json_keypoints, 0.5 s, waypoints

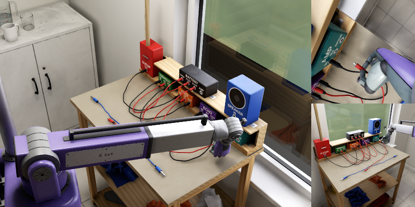R 739 169 893, -16 87 -46, 15 -44 -88, 0, tips 19 38 104, 19 56 103, 7 33 70, -8 29 64, -17 31 57. Base. Camera 146 -955 2053, 23 76 -61, 96 -29 0
{"arm": {"points": [758.3, 64.1, 948.1, 737.8, 173.3, 901.5, 740.9, 164.4, 883.8], "thumb": [18.7, 38.2, 104.0], "index": [19.2, 56.5, 103.2], "middle": [6.7, 32.8, 70.1], "ring": [-7.6, 29.2, 64.2], "little": [-16.9, 30.7, 56.7]}, "base": [0.0, 0.0, 0.000]}

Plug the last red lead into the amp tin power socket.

{"arm": {"points": [790.6, 70.6, 940.5, 760.9, 179.4, 898.3, 763.9, 171.4, 880.2], "thumb": [22.1, 62.1, 82.9], "index": [24.0, 36.5, 86.0], "middle": [6.6, 32.9, 70.4], "ring": [-8.2, 29.5, 63.4], "little": [-16.4, 31.0, 57.8]}, "base": [0.1, -0.2, 0.000]}
